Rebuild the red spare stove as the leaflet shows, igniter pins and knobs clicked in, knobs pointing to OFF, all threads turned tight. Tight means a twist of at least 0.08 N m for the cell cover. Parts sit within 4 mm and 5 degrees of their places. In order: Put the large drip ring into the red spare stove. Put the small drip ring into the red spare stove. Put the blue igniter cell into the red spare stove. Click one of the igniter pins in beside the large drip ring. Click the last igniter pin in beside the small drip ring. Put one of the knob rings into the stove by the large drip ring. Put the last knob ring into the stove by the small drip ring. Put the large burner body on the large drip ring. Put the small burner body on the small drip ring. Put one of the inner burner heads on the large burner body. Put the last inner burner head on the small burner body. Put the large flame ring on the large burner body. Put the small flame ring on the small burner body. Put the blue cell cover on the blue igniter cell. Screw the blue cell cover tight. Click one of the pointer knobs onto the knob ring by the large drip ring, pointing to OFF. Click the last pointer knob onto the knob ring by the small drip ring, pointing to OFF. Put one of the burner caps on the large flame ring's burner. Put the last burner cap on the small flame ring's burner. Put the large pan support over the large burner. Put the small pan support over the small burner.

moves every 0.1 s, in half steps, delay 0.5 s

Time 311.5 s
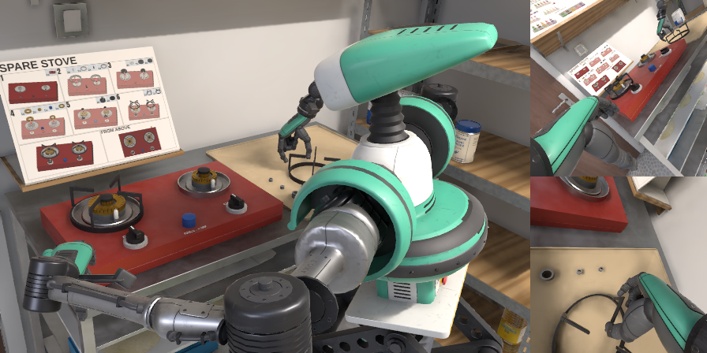C526 R532666625529596496405529513034t515513624i515580625m506543574r490540566l479539560e620609599 L428652444494592538513539409090t515506625i521401626m504401625r488400622l472401604e505602369

R500498500m500500497r500500497
R500486500t501519497i502480497m500500497r500500497l501501497
R500472500m500500497r500500497
R500464500m500500497r500500497l500500498
R501462497i502480496m500500497r500500497l500500498
R499474498
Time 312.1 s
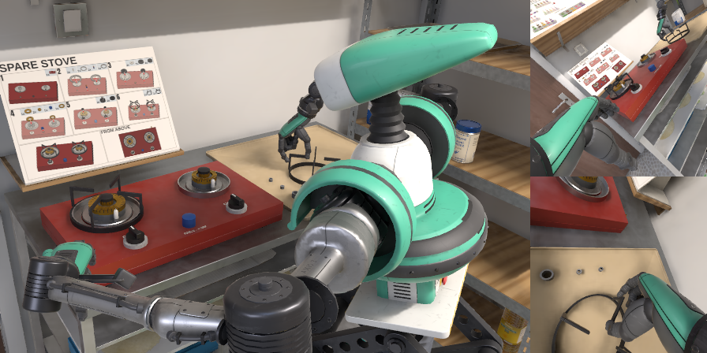C526 R532666625529596496405529513030t515516624i515577625m506544571r490540564l479539557e620609599 L428652444494592538513539409090t515506625i521401626m504401625r488400622l472401604e505602369

R500490500499500498500m500500497r500501497l500501498
R500498500
hold
Rm500501498r499501499l500501499
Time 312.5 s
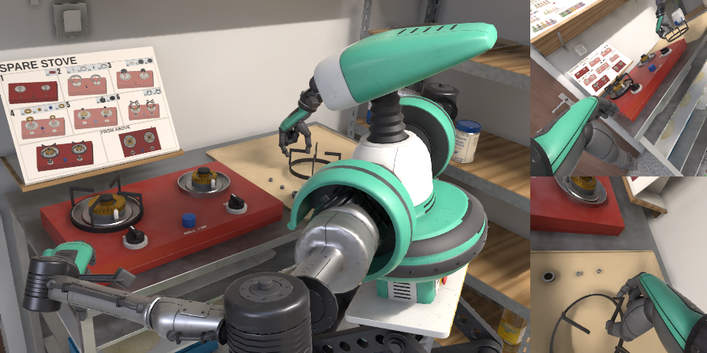C526 R532661625529596496405529513030t515516624i515577626m506544567r490540560l479540554e620609599 L428652444494592538513539409090t515506625i521401626m504401625r488400622l472401604e505602369

hold
hold
R499498498t500519497r500502499
hold
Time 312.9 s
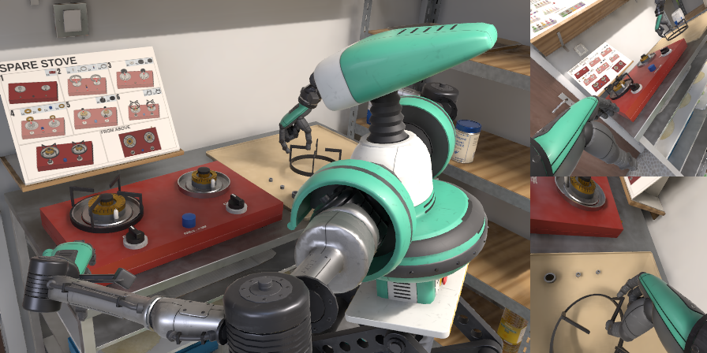C526 R532659625529596496405529513030t515516624i515577626m506544564r491541557l479541552e620609599 L428652444494592538513539409090t515506625i521401626m504401625r488400622l472401604e505602369

hold
hold
R497494499
R494490496
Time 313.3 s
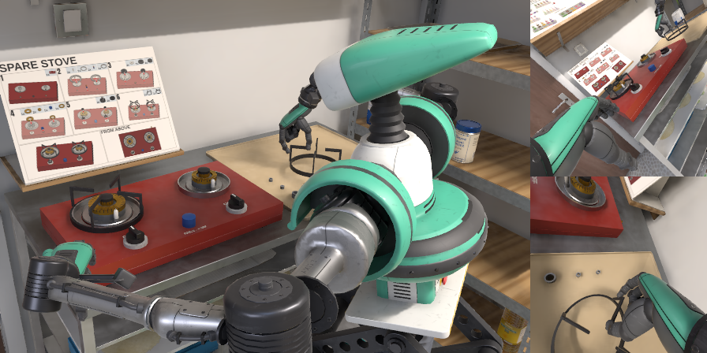C526 R532659625529596496405529513030t515516624i515577626m506545563r490542556l478542551e620609599 L428652444494592538513539409090t515506625i521401626m504401625r488400622l472401604e505602369

R486486490
R478482484
R467474477
R458470470
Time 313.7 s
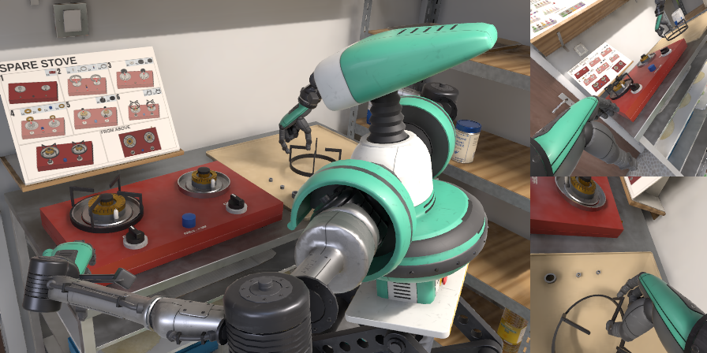C526 R532659625529596496405529513030t514516624i515577626m506545563r490543556l478542551e620609599 L428652444494592538513539409090t515506625i521401626m504401625r488400622l472401604e505602369

R445466462500498500500
R434464455
R426462451
R423464446500498500500
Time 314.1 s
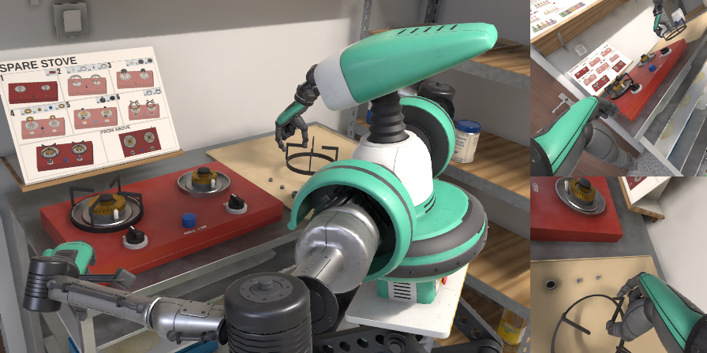C526 R528656623529596496405529513030t514516624i515577626m506545563r490543556l478542551e618609600 L428652444494592538513539409090t515506625i521401626m504401625r488400622l472401604e505602369

R419464443
R417464444e415480510
R415464442500498500500
R417464442
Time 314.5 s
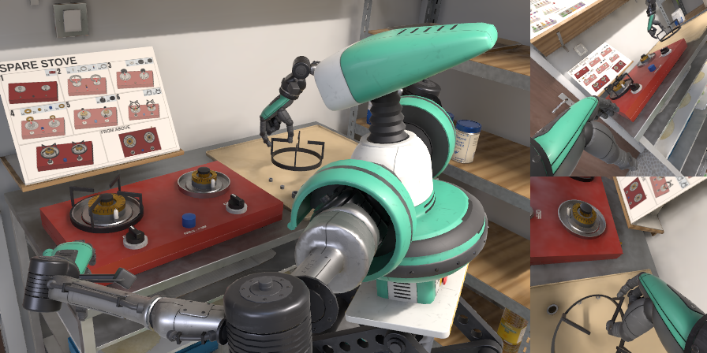C526 R515649614529596496405529512030t514516624i515577626m506545562r490543556l478542551e609607604 L428652444494592538513539409090t515506625i521401626m504401625r488400622l472401604e505602369

R417468442
R417470442
R417476442499498503500e417478480
R417482444
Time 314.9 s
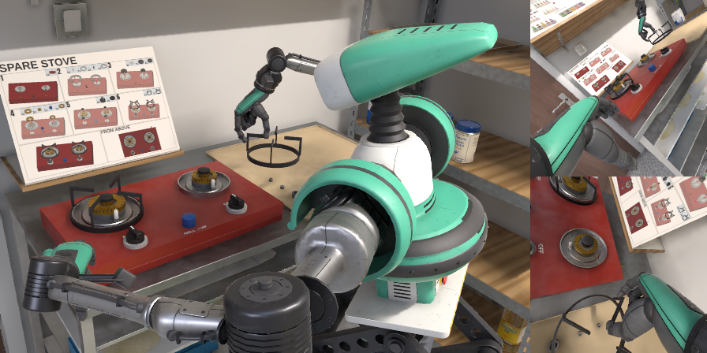C526 R497641602529596497405529511030t514516624i515577626m506545562r490543556l478542551e591605607 L428652444494592538513539409090t515506625i521401626m504401625r488400622l472401604e505602369

R423494446
R428506450
R439518457
R450526466501498502500
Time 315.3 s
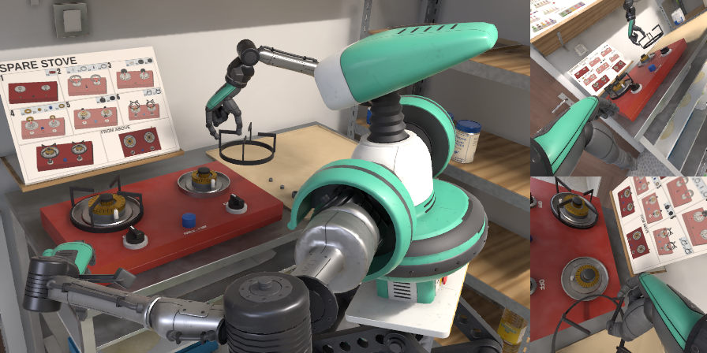C526 R478635589529596497405529510030t514516624i515577626m506545562r490543556l478542551e571601605 L428652444494592538513539409090t515506625i521401626m504401625r488400622l472401604e505602369

R464530476
R475532483
R486528490
R494522494
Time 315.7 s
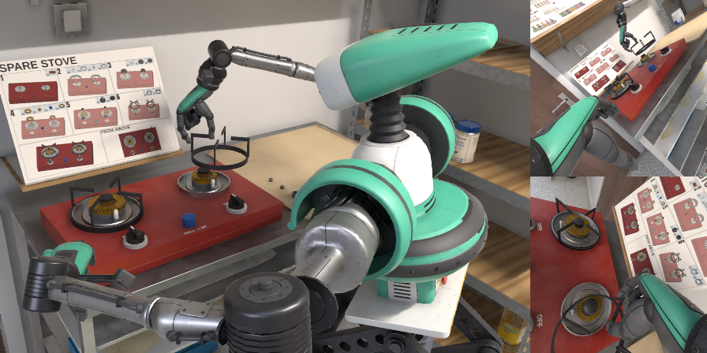C526 R462635578528596497404528510030t514516624i515577626m506545562r490543556l478542551e554598599 L428652444494592538513539409090t515506625i521401626m504401625r488400622l472401604e505602369

R497514497e500500500
R500506500
R500500500
hold
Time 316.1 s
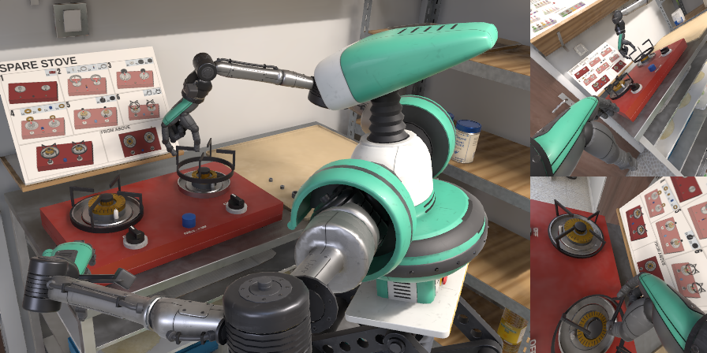C526 R454642573527596497404527509030t514516624i515577626m506545562r490543556l478542551e546601594 L428652444494592538513539409090t515506625i521401626m504401625r488400622l472401604e505602369

R502498499
hold
hold
Rt502519497
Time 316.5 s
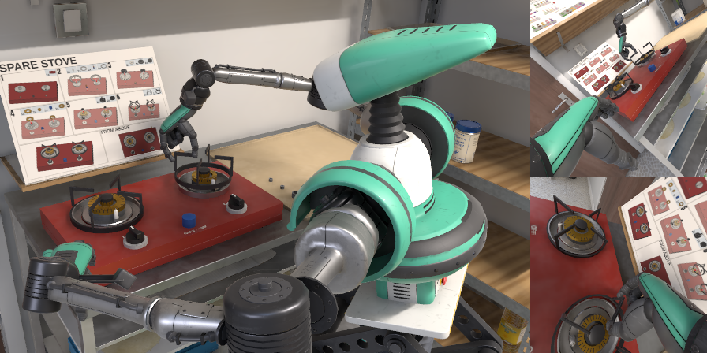C526 R453645572527596498404527509030t514516624i515577626m506545562r490543556l478542551e545601594 L428652444494592538513539409090t515506625i521401626m504401625r488400622l472401604e505602369

R502498499501502497500
R503502501503504497500
R503506501502504499500
R502506499
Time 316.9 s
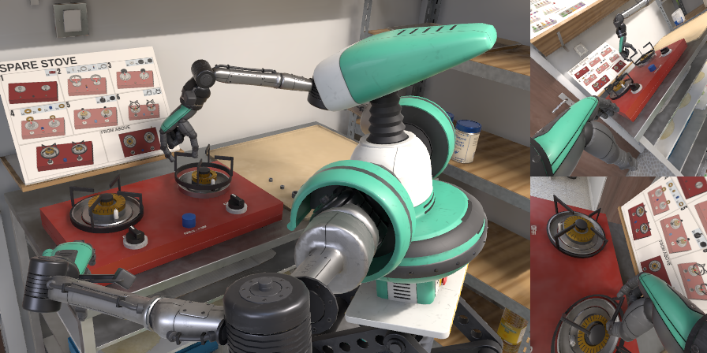C526 R453645572527596498404527509030t514516624i515577626m506545562r490543556l478542551e545602594 L428652444494592538513539409090t515506625i521401626m504401625r488400622l472401604e505602369

R502506499
R502504499
R500506500
R500508500
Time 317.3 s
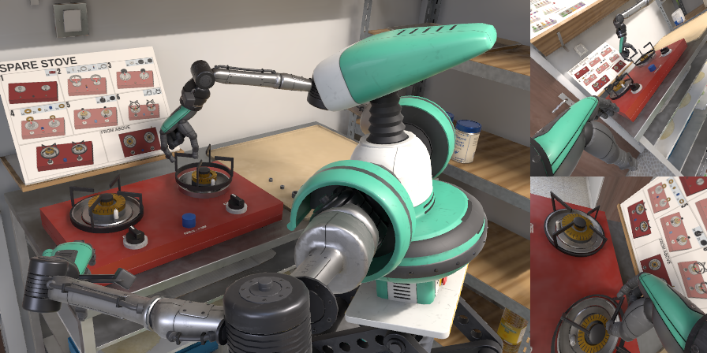C526 R454646573528596498405528511030t515516624i515577626m506545562r490543556l478542551e545601594 L428652444494592538513539409090t515506625i521401626m504401625r488400622l472401604e505602369

R502510499
R502510499
R500508500
R499508498
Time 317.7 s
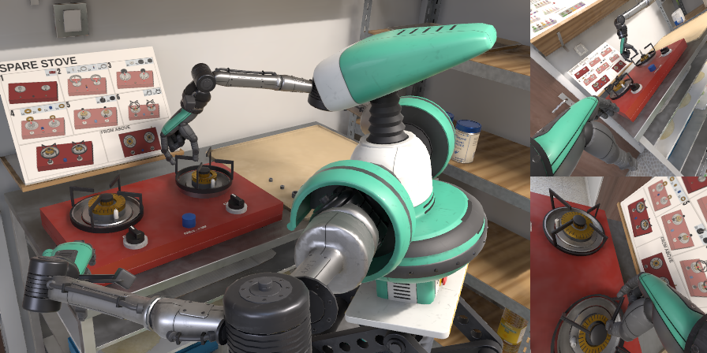C526 R454648573527596498404527511030t515516624i515577626m506545562r490543556l478542551e545602594 L428652444494592538513539409090t515506625i521401626m504401625r488400622l472401604e505602369

R499506498
hold
hold
R502500499t501514498i502485498
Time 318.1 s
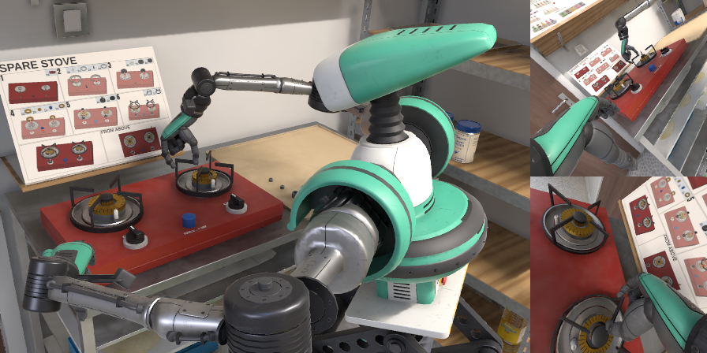C526 R454650573527596498404527511030t515516624i515577626m506545562r490543556l478542551e546603595 L428652444494592538513539409090t515506625i521401626m504401625r488400622l472401604e505602369

Rt500505500i500495500
Rt500499500i500501500
Rt500499500i500501500
Rt500498500i500501500
Rt500498500i500501500
Rt500495500i500505500m500500502r500499501l500499501
Rt500494500i500508500m500499506r500499502
Ri500505500m500498507r500498506l501498505
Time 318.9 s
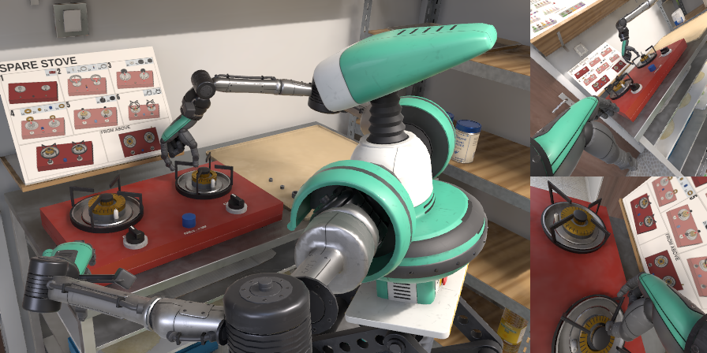C526 R454652572527596498404527511033t515514625i515579626m506545562r490543556l478542551e545604595 L428652444494592538513539409090t515506625i521401626m504401625r488400622l472401604e505602369

Rm500499507r500499504l501499504
R500496500m500500506r500499507l501498504
R500476500t501500500i500499500r500499505l501499503
R504454501t500495500i500505500r500499503l500499502
R522436501501500504500t500490500i500510500r500500502l500500502
R543430502503498508500t500488500i500512500r500500501e546472522
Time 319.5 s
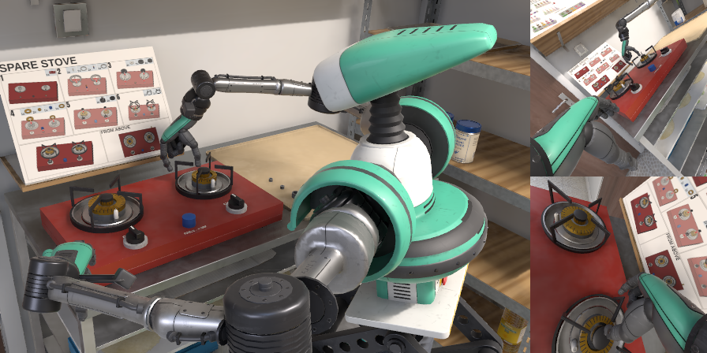C526 R454652572527596498405528511042t514508625i515586626m506543568r490542558l478540553e545604595 L428652444494592538513539409090t515506625i521401626m504401625r488400622l472401604e505602369

R571440503501496508500e569478534
R592454504499496509500l500501501e592490541
R604466507499496509500
R606470508501496510500
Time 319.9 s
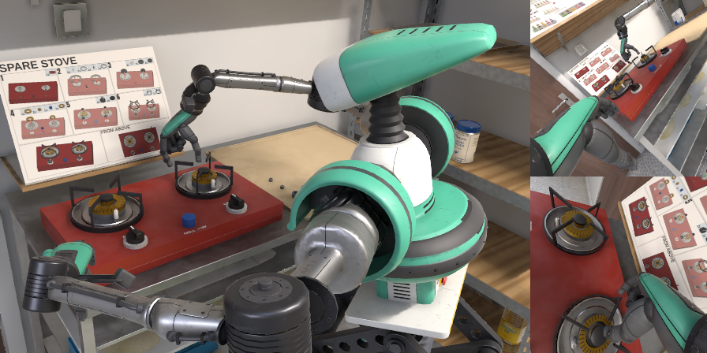C526 R454647572527596498405528511044t515506625i515587626m506543574r490540565l479538558e545602594 L428652444494592538513539409090t515506625i521401626m504401625r488400622l472401604e505602369

R608476506501496508500
R608476506499496509500
R608476506499496509500
R608476506501496508500
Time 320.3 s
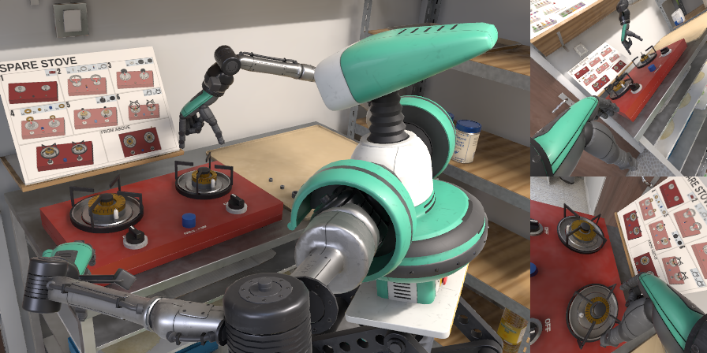C526 R468634573521598499403521510062t515494625i514599626m506543574r490540566l479539559e560598601 L428652444494592539513539409090t515506625i521401626m504401625r488400622l472401604e505602369

R608478506501496508500
R606482506499496509500
R599492506498496507500
R587502506499496504500e602530457
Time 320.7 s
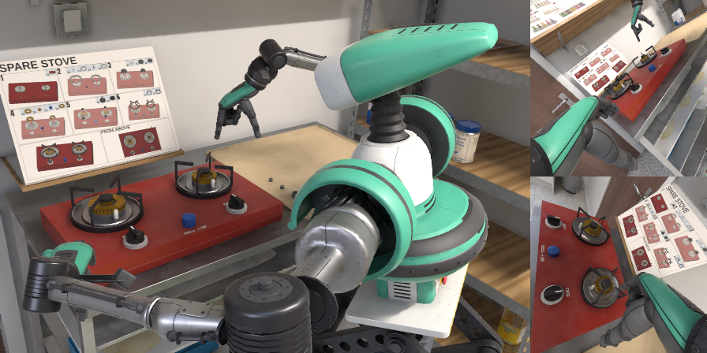C526 R491629575512599500401512507062t515494625i514599626m506543574r490540566l479539560e584600607 L428652444494592539513539409090t515506625i521401626m504401625r488400622l472401604e505602369

R559516505499498504500e573530460
R532526502499498503500
R515518501
hold
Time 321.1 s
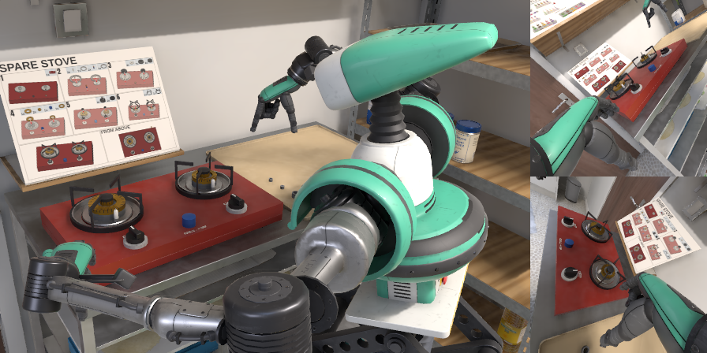C526 R514624576504600501400504504062t515494625i514599626m506543574r490540566l479539560e610604603 L428652444494592539513539409090t515506625i521401626m504401625r488400622l472401604e505602369

hold
R500500500
hold
hold
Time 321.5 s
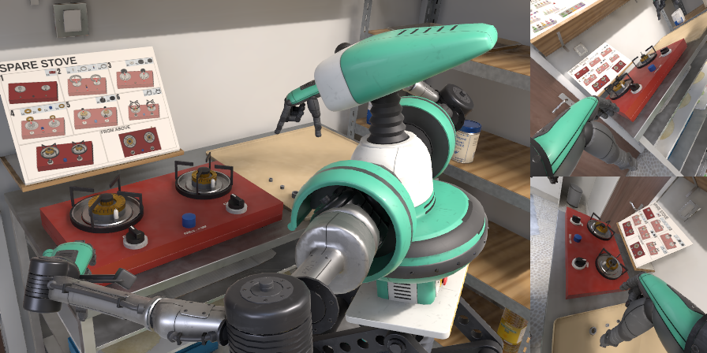C526 R527627577500600501400500502062t515494625i514599626m506543574r490540566l479539560e628610594 L428652444494592539513539409090t515506625i521401626m504401625r488400622l472401604e505602369

hold
hold
hold
hold
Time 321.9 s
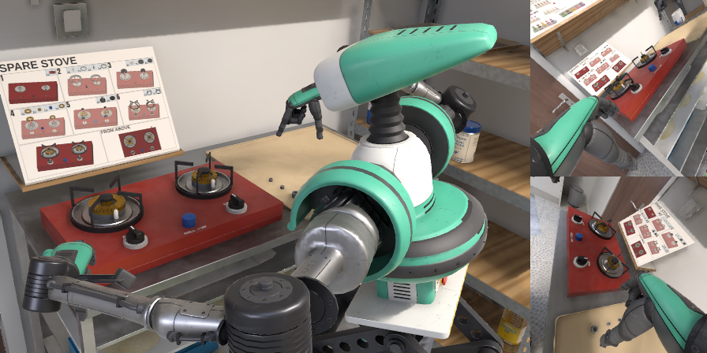C526 R528628577500600500400500502062t515494625i514599626m506543574r490540566l479539560e629611594 L428652444494592538513539409090t515506625i521401626m504401625r488400622l472401604e505602369

hold
hold
hold
hold
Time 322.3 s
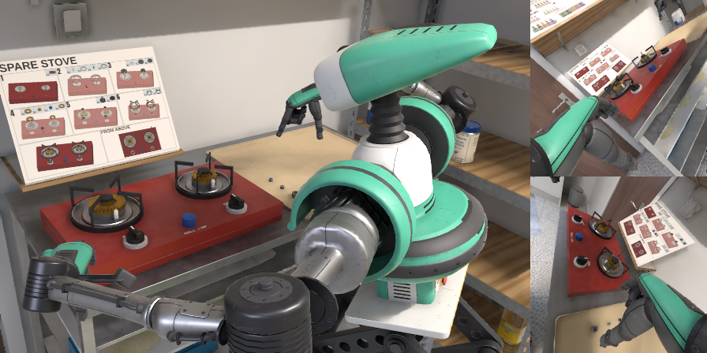C526 R528628577500600500400500502062t515494625i514599626m506543574r490540566l479539560e629610594 L428652444494592538513539409090t515506625i521401626m504401625r488400622l472401604e505602369

done
